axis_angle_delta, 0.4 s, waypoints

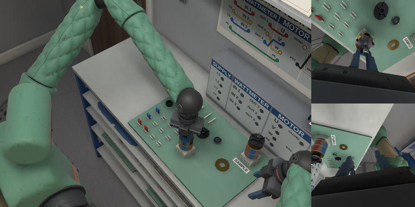R 618 -424 211, -27 37 -89, -81 -59 0, 68. L 563 -124 143, 0 0 -100, 59 -81 0, 18. Camera 94 -678 1246, 33 53 -78, 85 -53 0

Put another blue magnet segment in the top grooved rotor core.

right position: 0.0 0.0 0.0
left position: 0.0 0.1 -0.8; gripper: 1.6
